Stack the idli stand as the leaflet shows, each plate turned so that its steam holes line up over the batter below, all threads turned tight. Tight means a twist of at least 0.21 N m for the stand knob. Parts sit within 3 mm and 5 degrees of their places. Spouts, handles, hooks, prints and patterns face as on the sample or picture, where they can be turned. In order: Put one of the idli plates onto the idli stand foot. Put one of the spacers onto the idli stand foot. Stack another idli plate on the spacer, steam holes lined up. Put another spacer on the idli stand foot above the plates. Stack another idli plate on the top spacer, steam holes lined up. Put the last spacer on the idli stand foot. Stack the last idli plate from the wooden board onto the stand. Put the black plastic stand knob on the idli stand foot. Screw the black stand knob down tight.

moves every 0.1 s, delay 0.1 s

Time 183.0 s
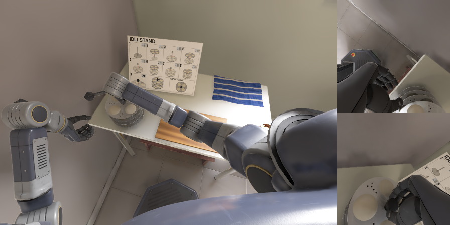C558 R441638353499600501467499594022t512528624i520565626m503565625r488558621l473560609e522611303 L414631317535561571533421552027t515474625i521432625m504433625r488432622l472430609e412622234

R501507500499519499500
R501507500499519499500
R501507499499518499500
R501507499499515499500t510534487
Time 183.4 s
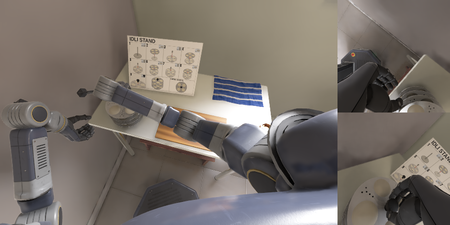C558 R441638353499600501493499600022t511528624i520565626m503566625r488558621l473560609e516608302 L414631317535561571533421552027t515474625i521432625m504433625r488432622l472430609e412622234

R501507499499510499500
hold
hold
R501507499499504499500t512534486
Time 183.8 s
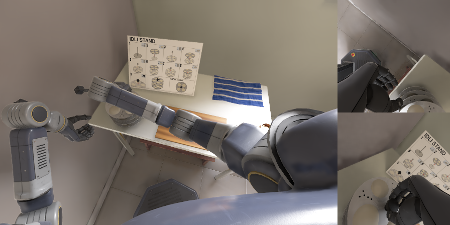C558 R441638353500600501502499600022t511528624i520564626m503566625r488558621l473560609e514607302 L414631317535561571533421552027t515474625i521432625m504433625r488432622l472430609e412622234

R501507499499507499500
R501507499499511499500
R501507499499514500500
R501507499499516500500
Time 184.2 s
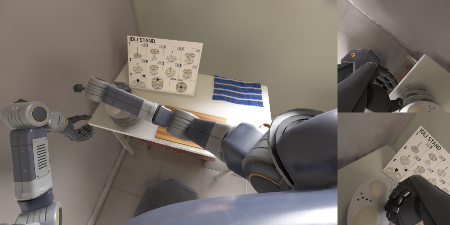C558 R441638353499600501517499599022t512528624i520564626m503565625r488558621l473560609e510605302 L414631317535561571533421552027t515474625i521432625m504433625r488432622l472430609e412622234

R501507499499516499500
R501507499499516499500
R501507499499516499500t513534486
R501507498498516499500
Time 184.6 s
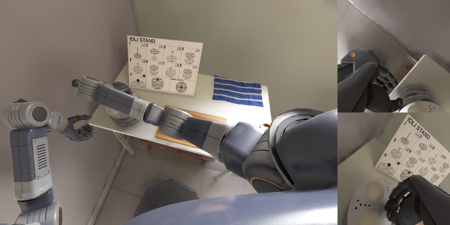C558 R441638353500600502539499592022t511528624i521564626m503566625r488558621l473560609e504601301 L414631317535561571533421552027t515474625i521432625m504433625r488432622l472430609e412622234

R501507498498515500500
R502507498499513500500
R503507498499510499500
hold
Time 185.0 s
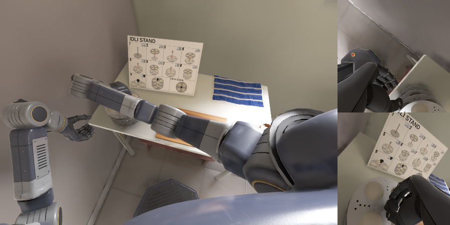C558 R441638354499600502555499583022t513528624i521565626m503565625r488558621l473560609e499596300 L415631317535561571533421552027t515474625i521432625m504433625r488432622l472430609e412622233

hold
hold
R503505498t507518495i500489497m500494498 L502500502500503500500t500494500i500504500m500505500r500506499l500505500
R503504498t499500500i500499500m500499500 L502500505500505500500
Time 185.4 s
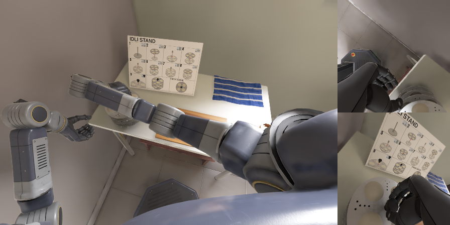C558 R441638353500600502556499583023t513527624i521565626m503565625r488558621l473560609e498596300 L415631318536561570534421551025t515473625i521433625m504434626r488434622l472431609e412622234

R502502498t500499500i500501500m500501500r500502500l500502500 L502501510500509501500t500494500i500505500m500506500l500505500
R502500498t500498500i499503500m500503500r500503500l500503500 L503501514500513501500t500499500i500501500m500501500r500502500
R502499498t501497500i499504500m500504500r500505500l500505500 L504501517500515501500t500493498i500503499m500502499e484488513
R501499498499498500500t502493500i499508500m500508500r500510500l500512500 L504501517500516501500t500499500i500502500m500501500e484486514
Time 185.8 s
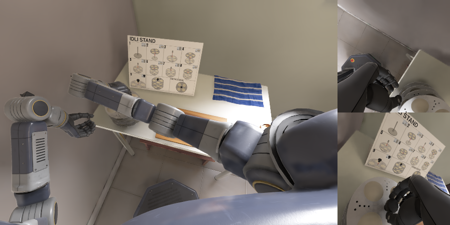C558 R441638353500600501556499583029t512524624i521568626m503569625r488561621l473563609e498595299 L416631323547562563543422545014t515467624i521437625m504438625r488438621l472436609e408618237

R501499498500486500500t502494500i500507499m500505500r500511500l500513500e513509505 L504501517500516502500t500496499i500502500m500502500
R501499498500471500500t502497500i500504499m501502500r500509500 L504501517500516502500t501493498i500504499m500503499
R501500498499458500500t501500500i501500500m501500500r500505500 L505501517500516501500t500502500i500501500m500499500
R502500499499449500500 L505501517500516501500m500499500
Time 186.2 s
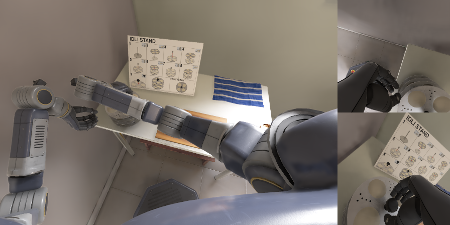C558 R441638353500600500520500598039t514519624i521574625m504573625r488573621l473575609e509603301 L418632330560563549554423533006t516461623i521441624m504441625r488439621l472436609e403613244

R502499498500445500500 L504501517500516502500i500498501
R501499498500445500500e540515506 L504501518500516502500
R501499499500446500500 L504501517500515502500
R502499499500448500500 L504501517500515501500
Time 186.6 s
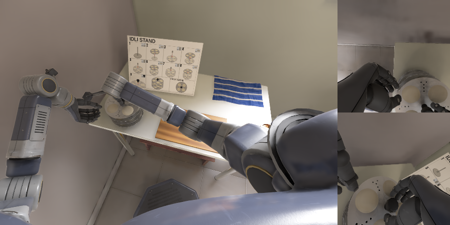C558 R441638352501600500442501582039t515520624i521573626m504573625r488574621l473576609e526611304 L419633337568565533563424519013t515467624i521439625m504439625r488439621l472436609e400607252

R502499499500454501500 L505501517499515501500
R502499500500462501500t500503501i500495500m500497500r500497500l500497500 L505501517500515502500
R501499500500475500500t500505501i500494500m500495500r500495500l500495500 L505501517500516502500
R501499500500488500500i500494500m500495500 L504502517500516502500
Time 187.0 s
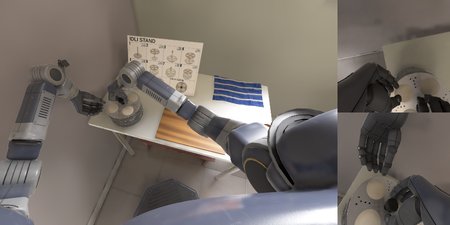C558 R441638352500600501408500539033t515522625i521569626m504571625r488571621l473573609e530609307 L421634344573567515567426504013t515467624i521439625m504439625r488439621l472436609e399600261

R501500499499499500500t500506500i500493500m500495500r500495500l500495500 L504501517500515501500e502480523
R501499499500506501500t500506500i500494500m500495500r500495500l500495500 L505501517500515501500
R501499499500506500500t500502499i500499499m500495500l500495500 L505501517500516502500
Rt501507498i499495498m500499499r500493500l500493500 L506501517500516502500
